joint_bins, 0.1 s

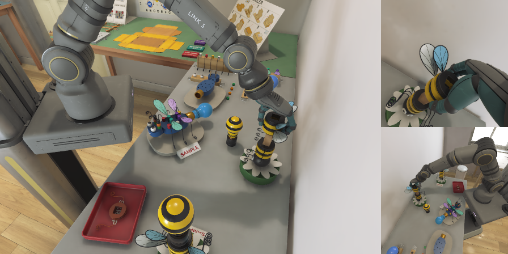R joints 1 32 -24 97 12 16 13, 561 -198 199, 6 7 -100, 77 -64 0, 44, tips 12 11 105, 20 69 105, 6 68 105. Torso joints 576. Base. Camera 286 -567 594, 11 71 -70, 99 -16 -2

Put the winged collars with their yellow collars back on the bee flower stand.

128 129 128 128 128 127 128 95 128 128 128 128 128 128 128 128 128 128 128 128 128
